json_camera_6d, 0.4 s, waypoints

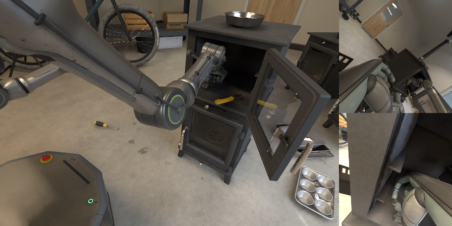R 177 -132 891, -14 67 73, 60 -53 60, 0, tips 12 43 128, 30 64 130, 8 53 83, -12 49 74, -26 48 67. L -228 -227 836, 81 37 -46, -59 46 -67, 19, tips 20 -30 128, 20 -82 130, 7 -51 88, -12 -48 78, -26 -47 71. Camera 921, 3 -81 -59
{"right": {"position": [0.177, -0.132, 0.891], "rotation": [-0.784, -0.527, 0.328, 0.604, -0.526, 0.599], "gripper": 0.000, "thumb": [0.012, 0.043, 0.128], "index": [0.030, 0.064, 0.130], "middle": [0.008, 0.053, 0.083], "ring": [-0.012, 0.049, 0.074], "little": [-0.026, 0.048, 0.067]}, "left": {"position": [-0.228, -0.227, 0.836], "rotation": [0.035, -0.808, -0.588, -0.587, 0.460, -0.666], "gripper": 0.019, "thumb": [0.020, -0.030, 0.128], "index": [0.020, -0.082, 0.130], "middle": [0.007, -0.051, 0.088], "ring": [-0.012, -0.048, 0.078], "little": [-0.026, -0.047, 0.071]}}

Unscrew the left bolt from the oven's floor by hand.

{"right": {"position": [0.177, -0.131, 0.893], "rotation": [-0.785, -0.526, 0.327, 0.603, -0.526, 0.600], "gripper": 0.006, "thumb": [0.018, 0.037, 0.127], "index": [0.024, 0.071, 0.130], "middle": [0.008, 0.053, 0.083], "ring": [-0.012, 0.049, 0.074], "little": [-0.025, 0.048, 0.067]}, "left": {"position": [-0.228, -0.227, 0.836], "rotation": [0.035, -0.808, -0.588, -0.587, 0.460, -0.666], "gripper": 0.020, "thumb": [0.020, -0.030, 0.128], "index": [0.020, -0.082, 0.129], "middle": [0.007, -0.051, 0.088], "ring": [-0.012, -0.048, 0.078], "little": [-0.026, -0.047, 0.070]}}
